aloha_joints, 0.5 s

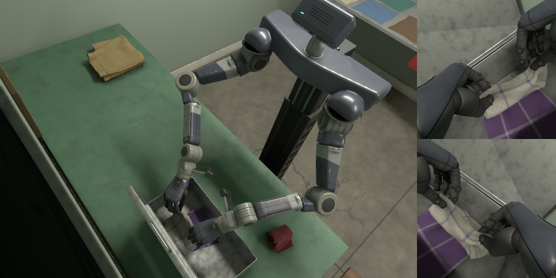R joints 18 68 -100 66 35 -29 67, 633 27 891, 13 29 -95, 94 25 21, 0, tips 17 44 122, 23 57 126, 5 55 124, -13 54 120, -28 53 109. L joints 41 48 -71 71 50 -41 9, 638 142 892, 13 -25 -96, -95 25 -20, 0, tips 18 -46 122, 22 -60 126, 4 -58 124, -12 -54 122, -27 -55 109. Torso joints 636. Base. Camera 934 405 2041, -43 -41 -80, -77 63 10
[0.710, 0.832, -1.243, 1.242, 0.869, -0.710, 0.150, 0.00, 0.018, -0.046, 0.122, 0.022, -0.060, 0.126, 0.004, -0.058, 0.124, -0.012, -0.054, 0.122, -0.027, -0.055, 0.109, 0.320, 1.180, -1.742, 1.152, 0.607, -0.507, 1.170, 0.00, 0.017, 0.044, 0.122, 0.023, 0.057, 0.126, 0.005, 0.055, 0.124, -0.013, 0.054, 0.120, -0.028, 0.053, 0.109, 0.636, 0.000, 0.000, 0.000]

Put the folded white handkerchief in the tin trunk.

[0.723, 0.824, -1.246, 1.246, 0.878, -0.739, 0.153, 0.00, 0.018, -0.066, 0.111, 0.020, -0.042, 0.119, 0.004, -0.051, 0.121, -0.012, -0.054, 0.122, -0.027, -0.055, 0.109, 0.322, 1.189, -1.772, 1.161, 0.639, -0.515, 1.186, 0.00, 0.018, 0.066, 0.111, 0.020, 0.040, 0.118, 0.005, 0.050, 0.122, -0.013, 0.054, 0.120, -0.028, 0.053, 0.109, 0.635, 0.000, 0.000, 0.000]
